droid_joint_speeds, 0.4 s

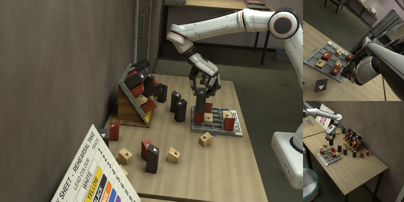R joints 22 30 81 -59 132 114, 490 -239 195, 0 0 -100, -100 6 0, 34, tips 20 36 176, 33 90 178, 9 91 177, -14 60 80, -31 60 72. Torso joints 508. Base. Camera 698 1163 814, 1 -90 -44, -100 -4 6

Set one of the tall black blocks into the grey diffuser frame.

[-0.02, -0.03, 0.20, 0.21, -0.37, 0.36, 0.86, 0.000, 0.000, 0.000, 0.000, 0.000, 0.000, 0.000, 0.000, 0.000, 0.000, 0.000, 0.000, 0.000, 0.000, 0.000, 0.000, 0.000, 0.000, 0.000]
